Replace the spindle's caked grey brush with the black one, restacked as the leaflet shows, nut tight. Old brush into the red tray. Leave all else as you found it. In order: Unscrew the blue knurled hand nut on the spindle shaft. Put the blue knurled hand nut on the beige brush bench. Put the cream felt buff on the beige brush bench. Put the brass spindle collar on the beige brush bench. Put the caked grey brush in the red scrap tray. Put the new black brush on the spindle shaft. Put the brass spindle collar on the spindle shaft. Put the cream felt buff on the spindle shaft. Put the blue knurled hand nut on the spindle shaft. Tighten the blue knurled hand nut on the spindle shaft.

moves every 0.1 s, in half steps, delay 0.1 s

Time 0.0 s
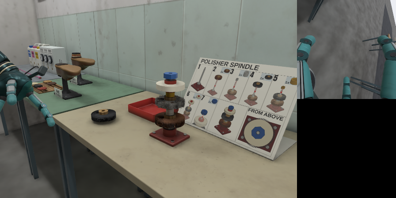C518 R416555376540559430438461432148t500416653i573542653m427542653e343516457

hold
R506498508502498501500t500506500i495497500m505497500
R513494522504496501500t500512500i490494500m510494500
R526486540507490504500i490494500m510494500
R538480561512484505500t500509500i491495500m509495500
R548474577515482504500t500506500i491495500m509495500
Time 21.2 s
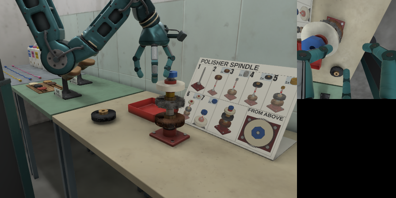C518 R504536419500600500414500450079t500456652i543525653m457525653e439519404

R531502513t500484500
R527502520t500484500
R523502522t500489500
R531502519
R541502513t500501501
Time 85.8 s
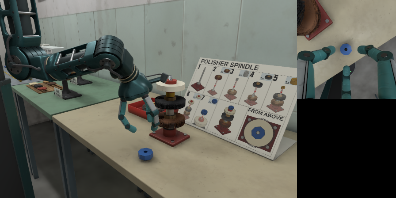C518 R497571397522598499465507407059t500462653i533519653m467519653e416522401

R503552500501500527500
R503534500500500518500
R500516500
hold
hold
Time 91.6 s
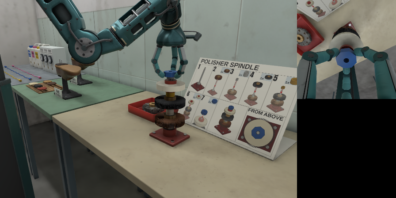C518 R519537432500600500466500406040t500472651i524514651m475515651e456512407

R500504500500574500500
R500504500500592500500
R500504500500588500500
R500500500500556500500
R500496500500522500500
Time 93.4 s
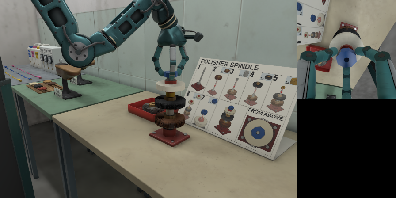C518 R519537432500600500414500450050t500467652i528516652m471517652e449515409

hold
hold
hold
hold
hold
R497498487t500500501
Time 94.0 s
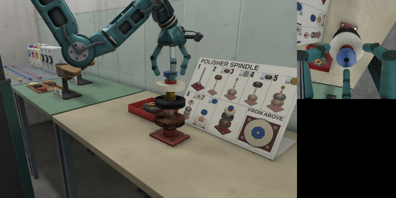C518 R519537432500600500414500450083t500450652i543525652m457525652e449515409

R493494465
R482494459
R468496470
R469498481
R480500483
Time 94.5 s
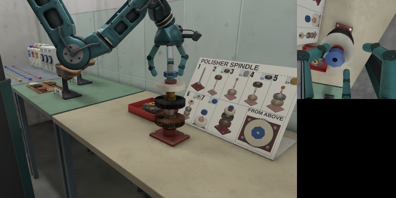C518 R516536425500600500414501450083t500450653i543525652m457525652e446517406

R486502483
R484500484t500509499
R479500485t500510499
R473500488t500511499
R470500496t500511499
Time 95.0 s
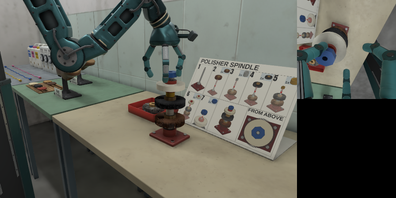C518 R512536420501600500413501451087t500444653i543525652m457525652e443518405

R468500504t500510499
R470500511
R472500518t500502500
R479500519t500498501
R485500521t500495501
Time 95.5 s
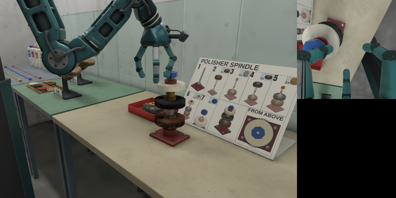C518 R506536419500600500413500451078t500457651i543525652m457525652e438519404

R489502522t500493501
R495502525t500491501
R501502527t500490501
R507502529t500489501
R514502527t500487501
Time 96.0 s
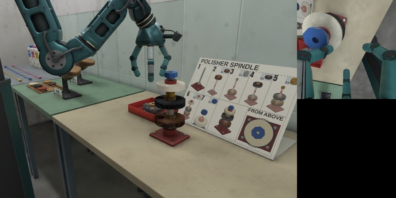C518 R501536424500600500414500450078t500457652i543525652m457525652e436520405

R521502525t500485501
R527502520t500484501
R532502511t500482501
R533502504t500484501
R535500495
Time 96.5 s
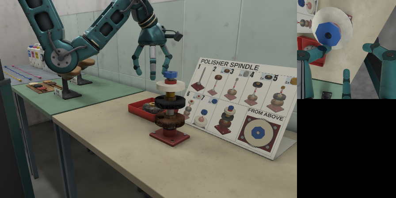C518 R503536431500600501414500448083t500451652i543525652m457525652e439519407

R530500489
R523500488t500501500
R519500487t500505500
R514500486t500507500
R513500482t500509500
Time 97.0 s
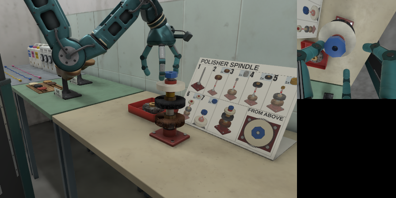C518 R510536429500600501414500449091t500438653i543525652m457525652e443518408

R511500478t500511499
R508500475t500512499
R501500474t500513499
R495500475t500514499
R488500477t500514499
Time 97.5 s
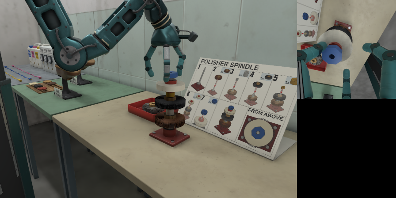C518 R513536425500600501414500449089t500442652i543525652m457525652e445517406

R483500483t500515499
R476500488t500515499
R471498494t500514499
R469498500
R471498507t500505500
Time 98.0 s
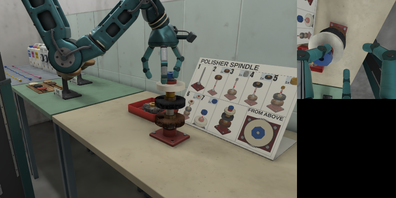C518 R511537419501600500413500451082t500452652i543525652m457525652e442518404

R474500509t500500501
R478502513t500496501
R483502514t500493501
R486502517t500491501
R488502521t500490501
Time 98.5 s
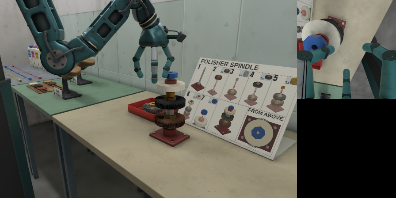C518 R504536421500600500414501450077t500460652i543525652m457525652e437520404

R494502526t500489501
R502502528t500489501
R510502529t500488500
R517502527t500486500
R523502522t500484500
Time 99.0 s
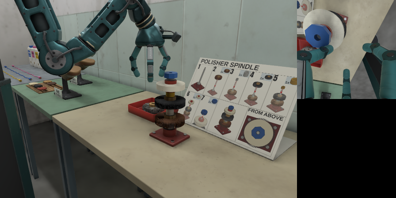C518 R501537426500600500414500450078t500457652i543525652m457525652e436520406

R530500517500500500500t500483501
R532500511t500482501
R534500503
R532500493t500491500
R525500489t500498500
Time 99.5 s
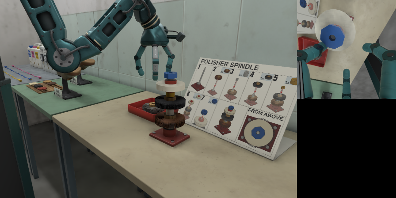C518 R505537431500600500415500448088t500443653i543525652m457525652e440518408

R520500488t500503500
R517500489t500506500
R516500484t500508500
R515500479t500510500
R511500481t500511500
